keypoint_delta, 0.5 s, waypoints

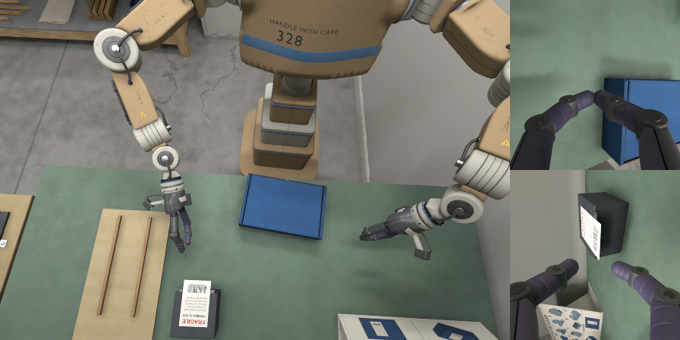R -190 699 3, 18 37 -91, 3 93 38, 32, tips 0 -25 146, 0 24 147. L 305 681 19, -48 84 -26, -87 -48 8, 0, tips 0 6 146, 0 -7 146. Base. Camera 824, 0 96 29, 100 -1 0

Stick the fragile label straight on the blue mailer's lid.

R501498503499504502499496498i500499500 L500498503500500500500501500t500497499i500504498 B514503529
